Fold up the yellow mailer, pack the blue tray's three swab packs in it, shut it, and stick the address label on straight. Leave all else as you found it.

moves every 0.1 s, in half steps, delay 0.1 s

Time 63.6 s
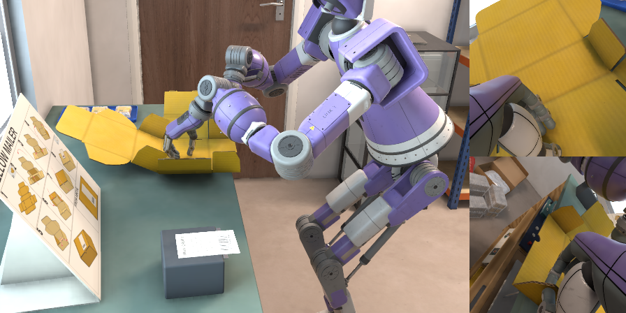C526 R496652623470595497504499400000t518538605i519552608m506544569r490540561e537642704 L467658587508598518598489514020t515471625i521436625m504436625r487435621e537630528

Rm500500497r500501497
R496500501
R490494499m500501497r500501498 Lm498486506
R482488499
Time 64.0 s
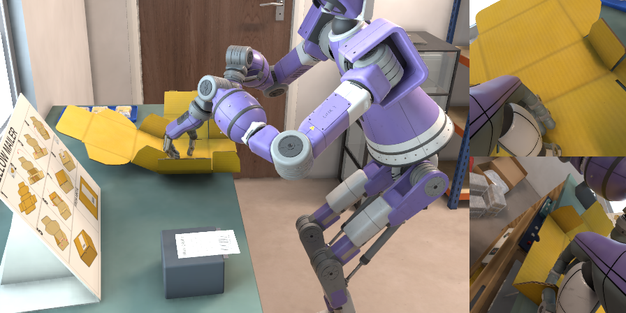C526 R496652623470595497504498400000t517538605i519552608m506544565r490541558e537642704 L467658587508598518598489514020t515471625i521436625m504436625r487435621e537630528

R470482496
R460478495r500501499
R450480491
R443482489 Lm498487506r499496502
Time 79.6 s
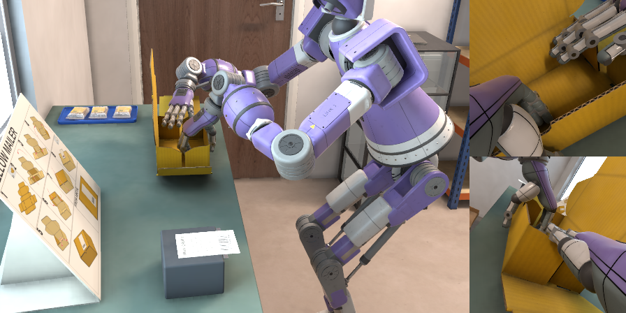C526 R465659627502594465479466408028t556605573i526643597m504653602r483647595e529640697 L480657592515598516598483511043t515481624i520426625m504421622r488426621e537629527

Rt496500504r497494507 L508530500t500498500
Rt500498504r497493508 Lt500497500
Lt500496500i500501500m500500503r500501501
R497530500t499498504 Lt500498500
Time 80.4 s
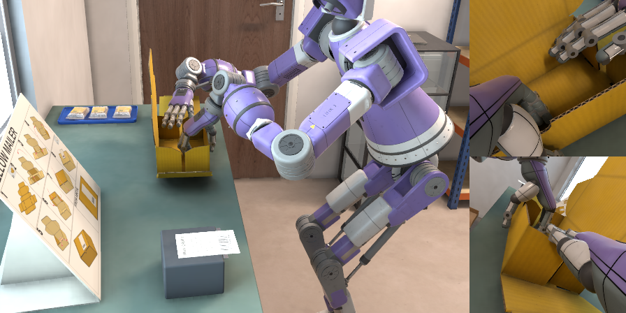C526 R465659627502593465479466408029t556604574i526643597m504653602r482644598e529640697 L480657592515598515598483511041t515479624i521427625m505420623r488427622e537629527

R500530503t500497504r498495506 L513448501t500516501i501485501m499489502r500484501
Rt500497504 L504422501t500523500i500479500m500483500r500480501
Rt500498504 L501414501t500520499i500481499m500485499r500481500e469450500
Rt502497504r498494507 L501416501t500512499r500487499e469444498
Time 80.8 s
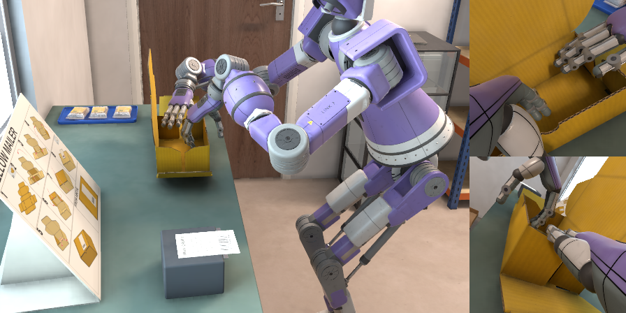C526 R464659626502593465479466408029t554604575i526643597m504653602r482645597e529640697 L483645592518597517597480511076t515498625i521408626m504406626r488409623e534626527

Rt500498503 L503420497
Rt500498503 L501446467501510504500i500499500m500499500
Rt501498503 L498474428506522511500
Rt501498503 L498496405509528517500
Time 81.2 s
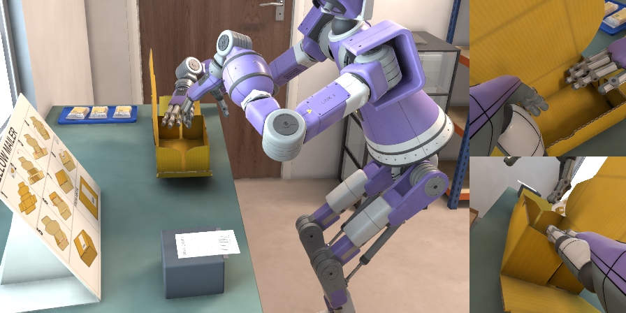C526 R464658627502593464479465408029t554604575i526643597m504653602r483646596e529640697 L484631587517597516598482506090t515506624i521401625m504401625r487400622e530616525

Rt501498503 L499498401507530518500
Rr498493507 L498498402507530518500
R500530503 L496498404509530517500
Rt502497503 L496498401509530517500
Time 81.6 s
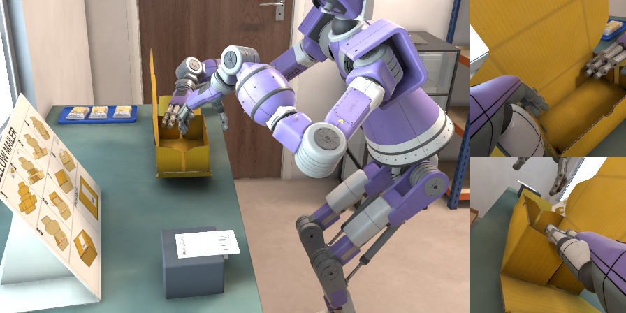C526 R465658627502593464479466408029t556604575i526643597m504653602r483644598e529640697 L484630567507598520599496484090t515506624i521401625m504401625r487400622e548617507

L497498400507530518500
Rt501498503 L498498402507528518500
Rr497495505 L497498400507528518500
L496498401509530517500
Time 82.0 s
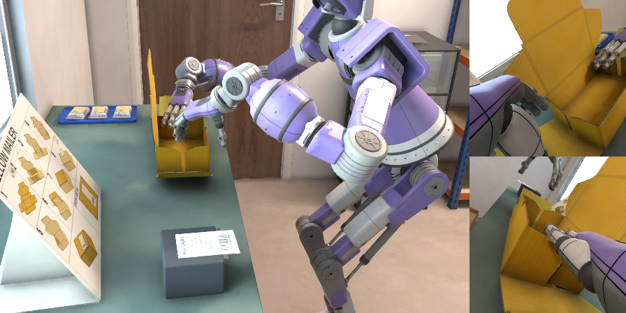C526 R464659627503594465479466408029t556604574i526643597m504653602r483644598e529640697 L483629546499597525592511463090t515506624i521401625m504401625r488400622e566614497

Rt500497504 L498500402509530517500
Rt501497504r498495505 L499508404510526515500
Rt500497503 L502520404511520511500
L503544422514504503500e513510501
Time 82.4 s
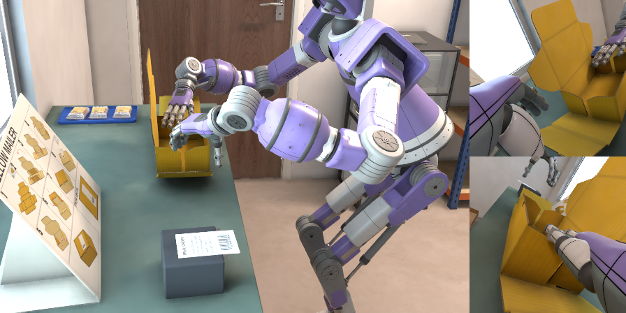C526 R464659627503594465479466408029t556604574i526643597m504653602r482643599e529640697 L483629525493594534581525448090t515506624i521401625m504401625r488400622e574613494

Rt500498503r498495505 L506568442518488493500e520512500
L508580466518484487500
Rt502498503 L506580486514486489500
L500574506508492494500
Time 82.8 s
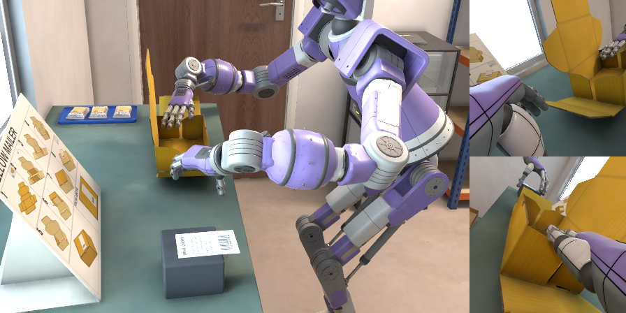C526 R464659627503594465479466408029t554604574i526643597m504653602r482643599e529640697 L485642515494589545586527456090t515506624i521401625m504401625r487400622e577616495

Rt501498503r499496505 L496564521t500501500i500499500m500499500
L493530533496504504500i500498500m500498500r500498499
L492488537492510509500i500499500m500499500r500499499
Rr498496505 L490468535489516511500t500502500i500498500m500497500r500497500
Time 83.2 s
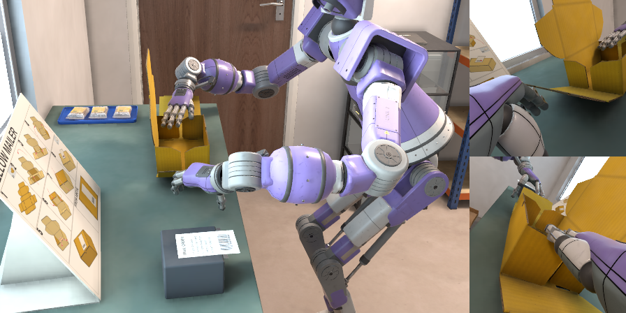C526 R464659627503594465479466408029t555604574i526643597m504653602r482644598e529640697 L485651519494589546585528457092t515507624i521399625m504400625r487399622e579621497

L489464531486520514500t500501500i500499500m500499500r500499500
Rr498496505 L486466528485524516500t500503499i500497499m500496500r500497500
L486468526482526516500t500501500i500499500m500499500r500499500
Rt500498503 L486468526480526517500t500504499i500496499m500496500r500496500
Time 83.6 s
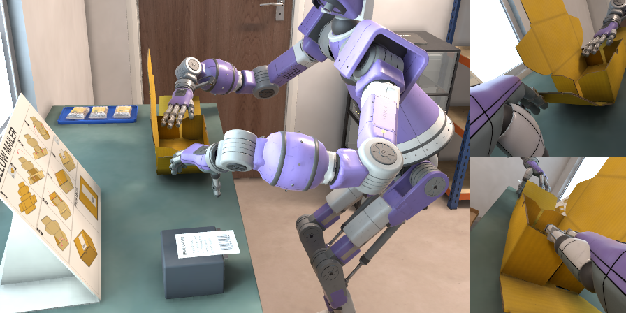C526 R464659627502594465479466408029t555604574i526643597m504653602r482646596e529640697 L483644526490592537574532441096t515509624i521397625m504397625r487396621e576620497

Rr498494507 L485468524479526516500
Rt500498503 L483472528479526513500
Rt499498503r499493508 L481476531479526510500
L481478534477526512500
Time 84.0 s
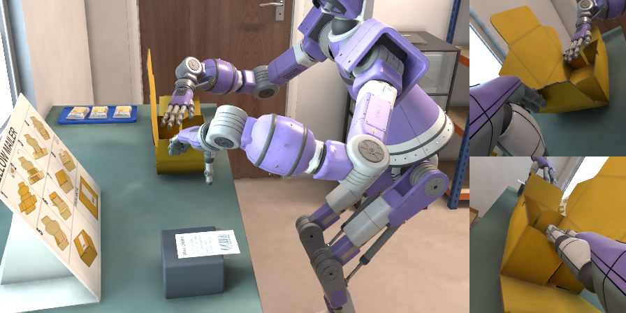C526 R464659627502594465479466408029t554604574i526643597m504653602r482647595e529640697 L480637531486596525558528423096t515512623i521394624m504394625r487393621e569619498

Rr499493508 L481478534477526512500
Rt502498503r498493508 L481478534479528510500
Rt503498503r498493508 L479478538479528507500
Rt502498503 L478480543479528507500
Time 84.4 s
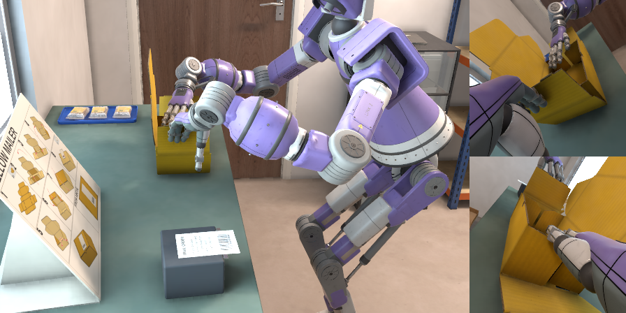C526 R464658627502594465479466408029t554604575i526643597m504653602r483646597e529640697 L476632538482598512539519410096t515513623i521394624m504394625r487393621e559617501

Rt502498502 L476482544479528504500m500499500
Rt501498502 L478486548480528506500
L481490554483524506500i500501500
Rr497493507 L482496558486518506500
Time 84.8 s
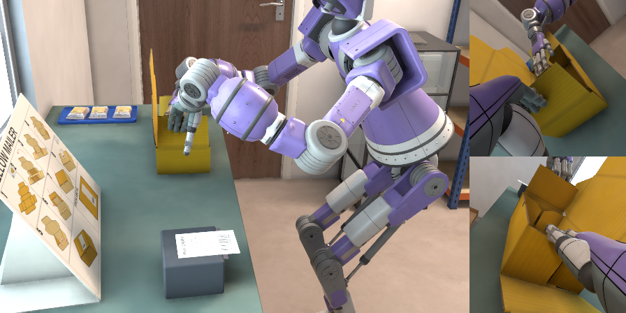C526 R464658627502594465479466408029t555604574i526643597m504653602r483646597e529640697 L472629547478598502519506402096t515512623i521394624m504394625r487393621e548615507

Rt500498503 L485502558490512507500t500499501i500501501m500501500r500502500
Rt502497502r496493507 L489510551494506509500e489504511
L493516541499502510500i500500501m500502500
L495520534499500510500t500497501i500501500m500501500r500502500
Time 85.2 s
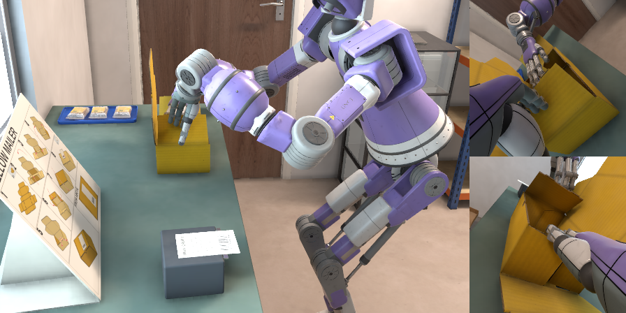C526 R464659627502594465479466408029t554604574i526643597m504653602r483644599e529640697 L469629558473596497511500401096t515511623i521399626m504394625r487395622e542614511

Rt506496503 L493522527499500507500t500492502i500504501m500502500r500504500
Rt499499504r496495506 L492520523500500506500t500483504i500508502m500504501r500504500
Rt504497503r496495505 L492520520500500506500t501472504i500513501m500509501
Rt500499503 L493516513t501472502i500513500m500509501
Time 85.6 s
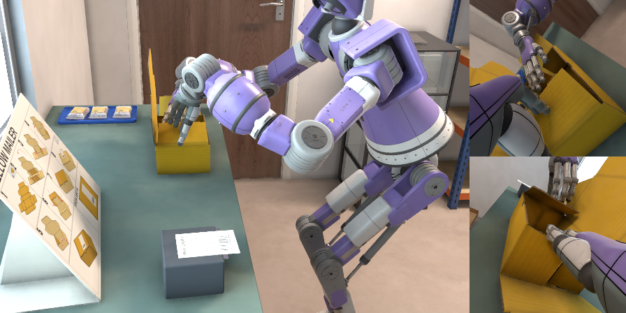C526 R464658627502594465479466408029t554604574i526643597m504653602r482646597e529640697 L468633564467594497511500401081t515499626i521408628m504398626r487399621e542617512

Rt498499503r497494506 L496510504i500509500
Lt499523496i501484497m500496499
Rt495499503r498495506 Li501479497m500495499
Rt495500503r499495506 Li501478496
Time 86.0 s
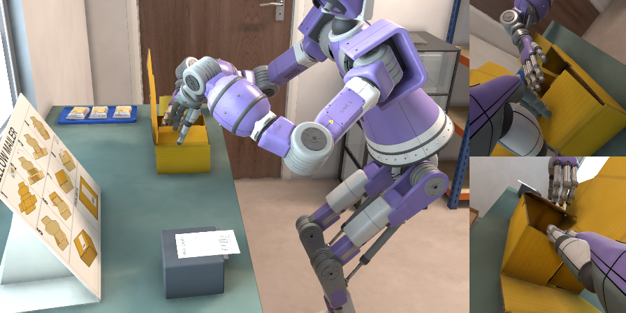C526 R465659627502594465479466408029t553604574i526643597m504653602r481644598e529640697 L468634565466594497511500401070t515491627i520409627m504402626r487399621e543619513

Rr499495506 Lt500507498i501492497m500501499r500502500
L496508504499500501500t500497501i500502501m500501500
L494516511499500504500t501487502i500510502m500504500r500504500
Rt498499503r499495506 L493522513499500504500t501478502i500516503m500506501
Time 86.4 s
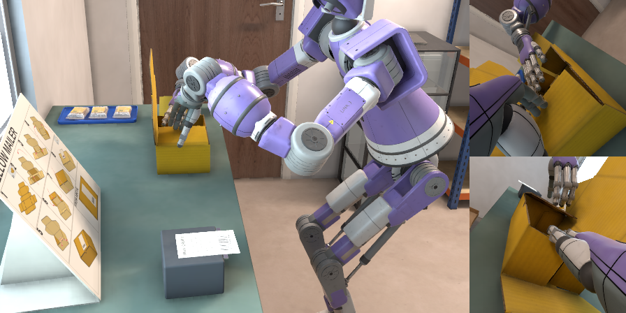C526 R465658627502594465479466408028t552605575i526643597m504653602r482646597e529640697 L468635566465594496511500401089t515503625i521397625m504402625r488401621e543619513

L494524511499500504500t501474500i500517502m500508500r500504500
Rt499499502r499493507 L494522509500500506500t501481499i500510500r500503500
Rt499498502 L496522510500500506500t501487497i500506498m500505499r500504500
L494524509499500507500t499516498i500495495m500504500r500508500
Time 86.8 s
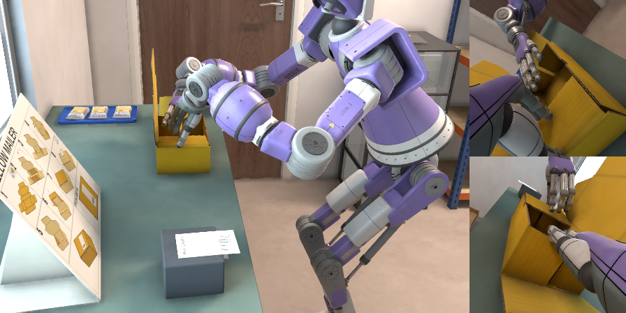C526 R465659627502594465479466408028t552605574i526643597m504653602r483644598e529640697 L468639568461592496511501401048t515477626i521418629m504410625r488406621e544621513

L494530506497500506500t500521498i501493494m500504500r500508500
L494536503500500506500t501526498i501491495m500500501r500502500
Rt502498503 L494530503501500507500t500508499i501495497m500501500r500501500
Rt503498503 L497528500501500507500t500498501i501499499r500501500
